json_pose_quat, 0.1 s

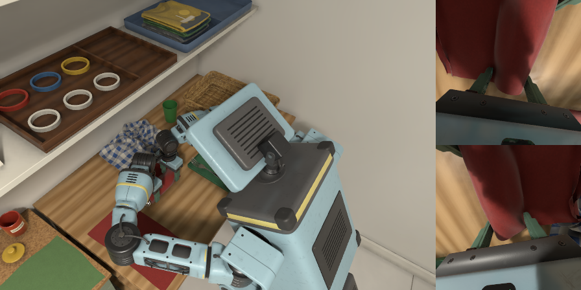R 552 14 817, -2 0 -100, 100 0 -2, 64. L 552 140 815, -1 0 -100, -100 1 1, 65. Base. Camera 11 573 1867, 33 -58 -74, -83 -56 7
{"right": {"position": [0.552, 0.014, 0.817], "rotation": [0.006, -0.708, -0.706, 0.005], "gripper": 0.064}, "left": {"position": [0.552, 0.140, 0.815], "rotation": [0.004, 0.705, -0.709, -0.003], "gripper": 0.065}, "base": [0.000, 0.000, 0.000]}

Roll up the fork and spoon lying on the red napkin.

{"right": {"gripper": 0.062}, "left": {"position": [0.552, 0.140, 0.814], "gripper": 0.064}}
